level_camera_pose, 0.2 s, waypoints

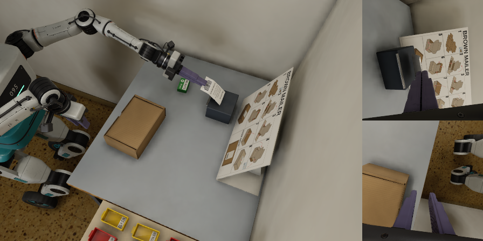R -337 838 499, 6 98 20, -95 0 31, 27. L 114 861 715, 88 31 -36, 28 -95 -12, 0. Base. Camera 1010, 2 85 52, 100 -3 0
R416710375506598520405500531027 L529715429588531464528405488000 B500500500

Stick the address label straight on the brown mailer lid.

L527712429588531464529405488000
